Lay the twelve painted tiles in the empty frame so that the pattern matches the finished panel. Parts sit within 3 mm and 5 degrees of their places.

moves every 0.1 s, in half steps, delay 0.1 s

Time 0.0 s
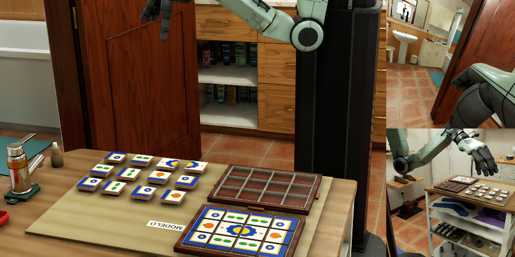C523 R463619750460591510455471584115t519487648i527625649m505626650r484626645e577623721

hold
Rm500498500
Ri497500500m500477498r500488501
Ri495500500m501448482r500451492
Ri493500499m502436455r502430465
Rm502454450r503441438
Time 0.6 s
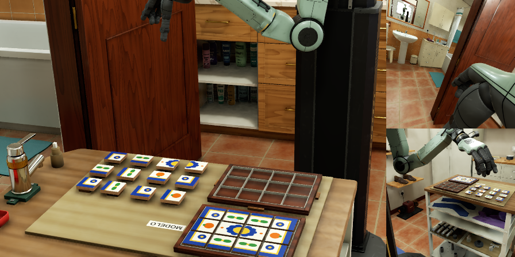C523 R463619750460591510455471584099t519487648i523624649m506585640r483591643e577623721

Rm502480465r504473445
Rm501496486
Rm500498492r500500491
Rm500500494
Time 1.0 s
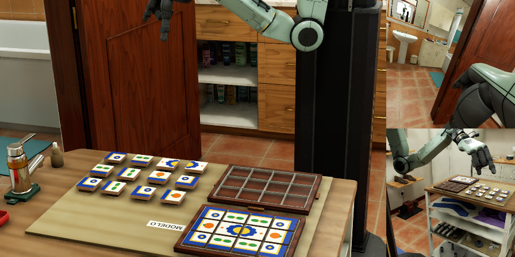C523 R463619750460591510455471584081t520487647i520621650m508553595r487549581e577623721

R500504500
R500514500e500514500
R500528500e498530501
R500540500e500540500
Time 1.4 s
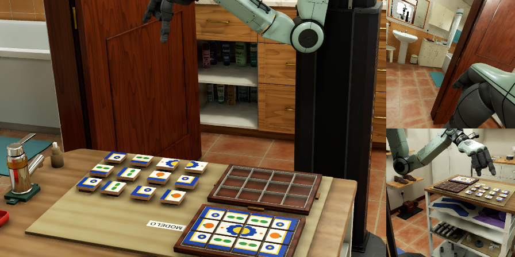C523 R463622750460591510455471584081t520487647i520621650m508553590r487548580e577624721

R500550500e504542500
R500550500e504542500
R500542500e502540499
R502536499e500540500
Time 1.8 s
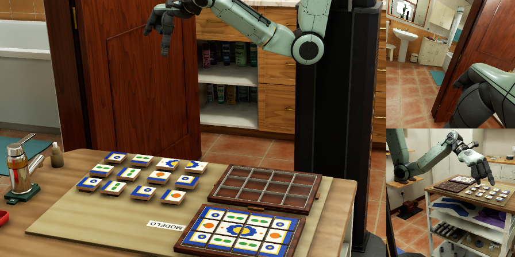C523 R463632750460591510455471584081t520487647i520621650m508553590r487548580e578633721

R502540499e500540500
R500542500e500540500
R500538500e498540501
R500536500e498540501
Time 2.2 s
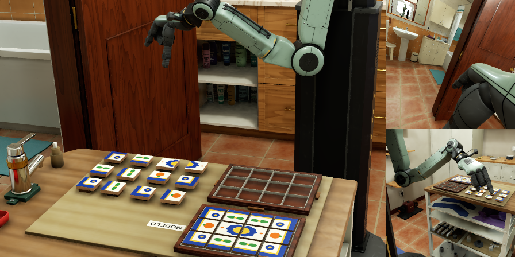C523 R463642750460591510455471584081t520487647i520621650m508553590r487548580e578642721

R500538500e498540501
R500540500e500540500
R500534500e496540500
R500522500e493534499
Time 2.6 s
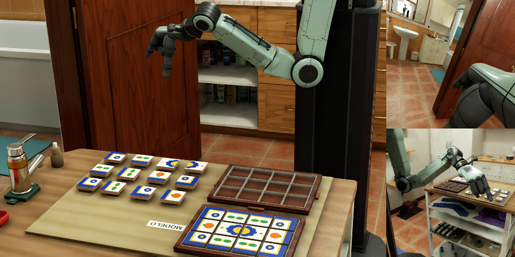C523 R463650750460591510455471584081t520487647i520621650m508553590r487548580e578651721

hold
hold
hold
hold
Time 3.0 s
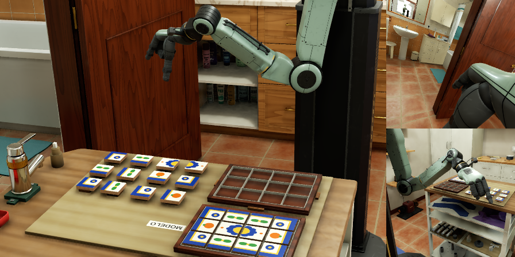C523 R463652750460591510455471584081t520487647i520621650m508553590r487548580e577655721

hold
R495506485498496501500t500502500i500499500
R489512466496492500500t500505501i500495500
R480518439495486498500t500508501i500493500
R472524416493480499500t500510501i500494499
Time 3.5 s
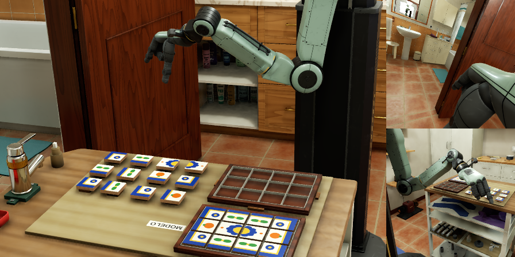C523 R462653746459591507452472583076t520489648i520615651m508553590r487548580e577655720

R468530402489476501500t500511500
R467532394488474499500t500511500i500495499
R466530392488472499500t500510500i500493500
R464530393488472497500t500510500i500491500
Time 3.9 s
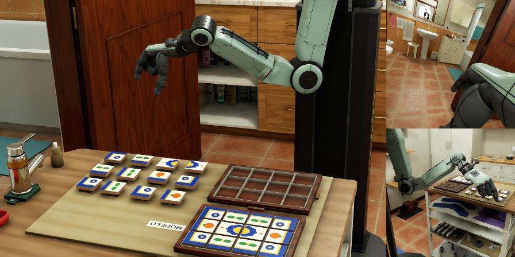C523 R455659725460592495439478576059t520503649i520608650m508553590r487548580e575655718

R463532391488474497500t500511500i500490500
R463532391488474497500t500503500i500497500
R463532391488472497500t501516499i501484499m500500497r500500497
R464532393489472496500t499500500i500498500m500499500r499500500
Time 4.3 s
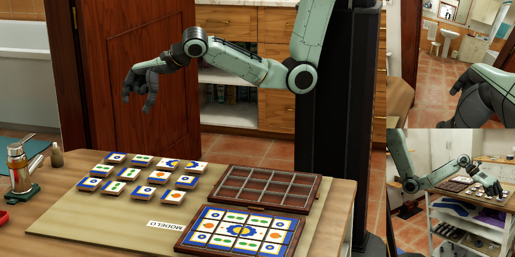C523 R448666700466592479424486563042t520514649i520598650m508553590r487548580e570654715

R464532393489474496500t499502500i499499500m500500501r500500501
R461532392489474494500
R464524398489476494500
R468514407491478495500
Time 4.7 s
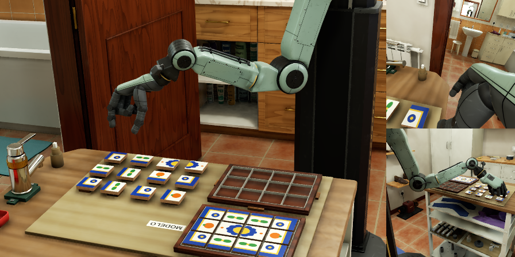C523 R440674675475591467412493548037t519518649i519594650m508553590r487548580e561651710

R475504432494482496500
R484496457495488498500
R493496479
R497498495
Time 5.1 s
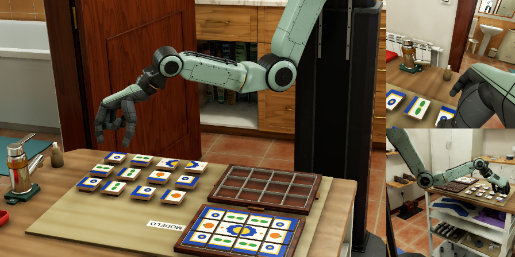C523 R435675659483590460407498536037t519518649i519594650m508553590r487548580e553647705

hold
hold
R505504515500498500500
R510514526
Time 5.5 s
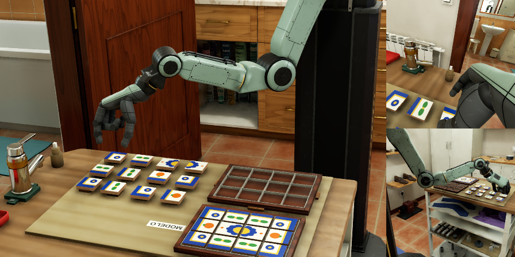C523 R435675658483590459406498535037t519518649i519594650m508553590r487548580e552647705

R507540521499498503500
R503562507
R499554498500500500500
R498530496t500501500i500498500
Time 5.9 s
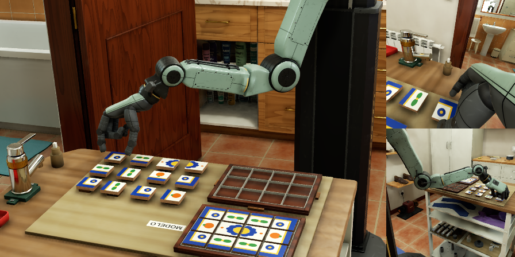C523 R436685662483589458406498534037t519518649i519594650m508553590r487548580e556649708

R498512496t500504500i500494500
hold
Rt501504500i500494500
Rt501504500
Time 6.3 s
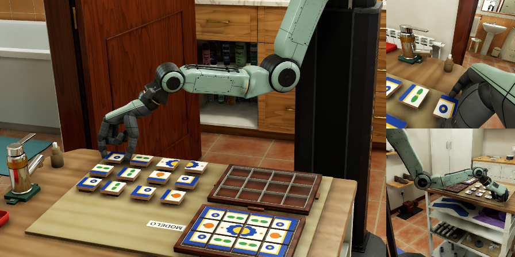C523 R436687661483589459406498534030t519521649i520589650m508553590r487548580e556649708

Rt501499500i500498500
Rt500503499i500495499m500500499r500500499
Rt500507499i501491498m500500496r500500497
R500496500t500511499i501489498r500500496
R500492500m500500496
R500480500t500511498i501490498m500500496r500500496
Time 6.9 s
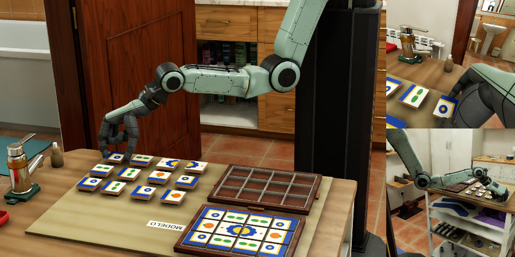C523 R436687661483589459406498534029t519522649i520586650m508553587r487549577e556649708

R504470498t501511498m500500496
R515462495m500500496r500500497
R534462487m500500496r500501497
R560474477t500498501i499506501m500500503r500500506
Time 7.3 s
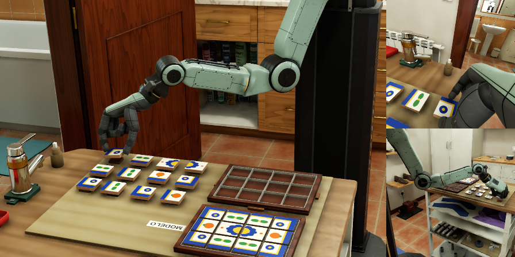C523 R437681661483589459406498534019t520528648i520580649m508553582r487549573e557649707

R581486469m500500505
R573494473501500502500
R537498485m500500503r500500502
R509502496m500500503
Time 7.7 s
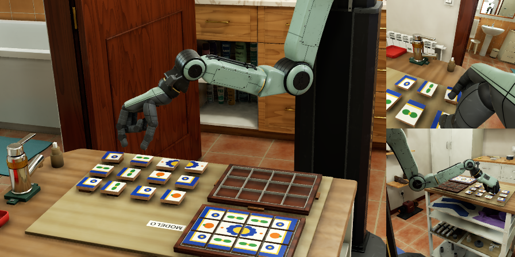C523 R452677656481589459406496535023t520527649i520586650m508553585r487548579e567652708

hold
R493502503t500497500i500502500m500500503
R479506507500496500500t500494500i500506500
R458512515500494500500t500492500i500508500m500500502
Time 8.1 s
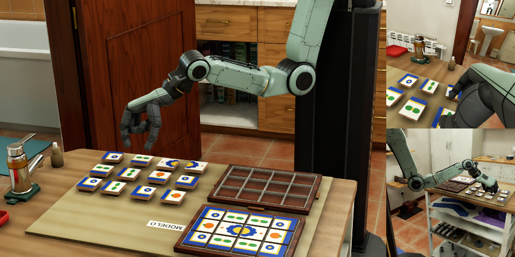C523 R452677655482589459406497534026t519525649i520588650m508552588r487548579e566652709

R430518526499490498500
R418520531499488498500
R431514527499490498500
R457508517500492500500
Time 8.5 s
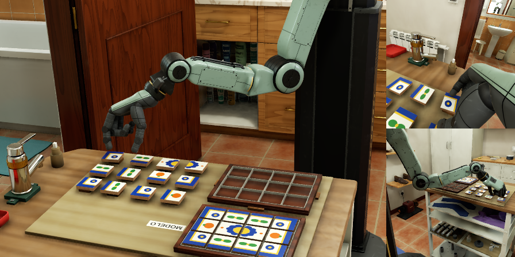C523 R439681660486589458404498528036t519518649i519595650m508552590r487548579e557649708

R482502508
hold
hold
hold
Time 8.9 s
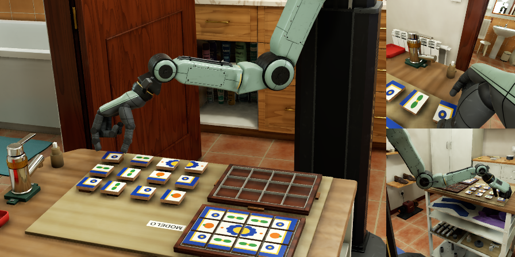C523 R433682662488589457403498524037t519518649i519595650m508552590r487548579e552647708

R503514501
R505526502
R504528500
R501520497t500504500i500499500
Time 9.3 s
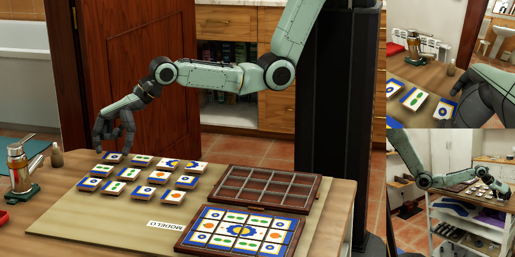C523 R434686662487589457403498524037t519518649i519595650m508552590r487548579e553648709

R498512496t500507500i500495500
hold
Rt500504500i500495500
Rt500499500i500496500
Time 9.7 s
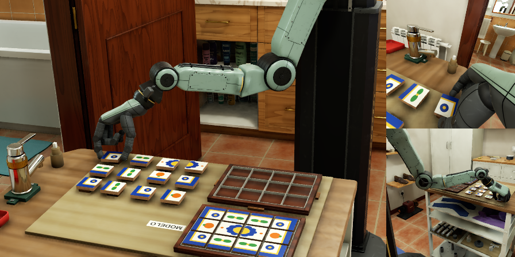C523 R434688662487589457403498524030t519523649i519591650m508552590r487548579e553648709

Rt500502500i500497500
Rt501507499i501495500m500500497r500500498
Rt501511498i501492499m500499496r500500496
R500498500
R500492500t501510498i501489498m500500496r500500496
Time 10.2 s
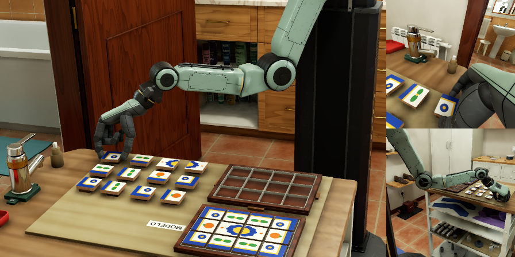C523 R434688662487589457403498524027t520525649i520590650m508552587r487548577e553648709

R500478500m500500496r500500497
R504468498m500500496r500500497
R516462492500502500500m500500496r500501497
R534462487
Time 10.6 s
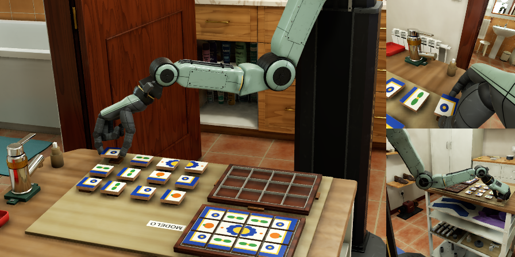C523 R434684662487589457403498524027t520525648i519589650m508552582r487548573e553648709

R561472479500502500500i501490499m500500496r500501497
R582482469500502500500
R597492462500502500500m500501497r500501497
R605498460500502500500
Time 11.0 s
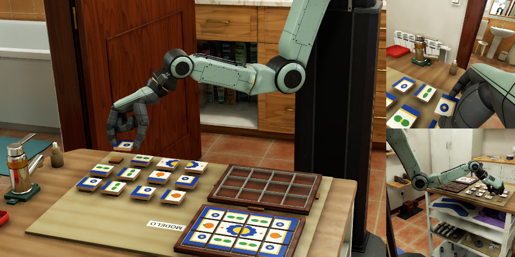C523 R447677657486589457404497526027t520525648i519589650m508552578r487550570e562651709

R607502459500504500500
R607502459t500510499m500501499r499501499
R607500459500502500500
R607500459500504500500
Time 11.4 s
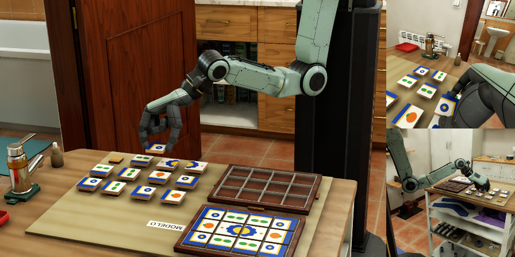C523 R470677649484589458404496529027t520525648i519589650m508553576r487551568e578655712

R609502459
R608504457500502500500
R606510458500502500500
R605516460499502498500
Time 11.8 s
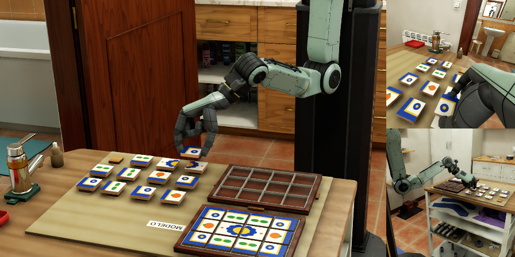C523 R497677639481589459406495532028t519525649i519589650m508554575r486551567e591656720

R601522462499502498500
R591524464502502499500
R569520473
R544516482499500498500
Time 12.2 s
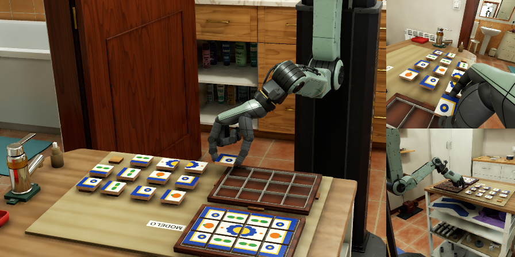C523 R515681633479589460406494535028t519525649i519589650m508554575r486551567e593656723

R523510492
hold
hold
hold
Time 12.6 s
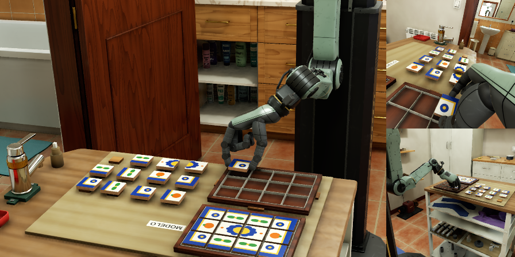C523 R522683630480589460406494535028t519525649i519589650m508554575r486551567e593656725

R499506498500498500500
R499510498
R499510498500498500500
R499506498t501508499i501492499
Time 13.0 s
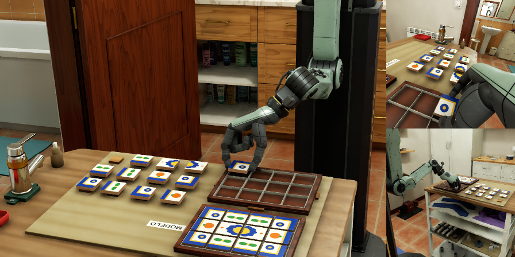C523 R522684630480589460406495534028t519525649i519589650m508554575r486551567e593656725

R500504500t500503500i500497500
R501504502t500499500i500501500
hold
R500500500t500499500i500501500
